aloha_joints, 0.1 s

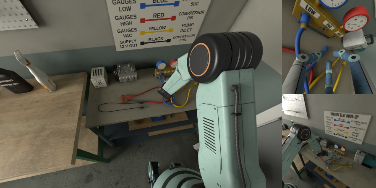R joints -13 36 117 48 -44 43, 594 12 71, 77 -34 -53, -12 -90 41, 26, tips 0 -21 146, 18 11 147, -18 11 146. Torso joints 278. Base. Camera 45 214 667, 58 3 -82, 6 -100 0
[-0.223, 0.628, 2.043, 0.837, -0.773, 0.743, 0.18, 0.000, -0.021, 0.146, 0.018, 0.011, 0.147, -0.018, 0.011, 0.146, 0.278, 0.000, 0.000, 0.000]

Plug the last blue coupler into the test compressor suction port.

[-0.228, 0.635, 2.019, 0.936, -0.760, 0.683, 0.18, 0.000, -0.021, 0.146, 0.018, 0.011, 0.147, -0.018, 0.011, 0.146, 0.278, 0.000, 0.000, 0.000]
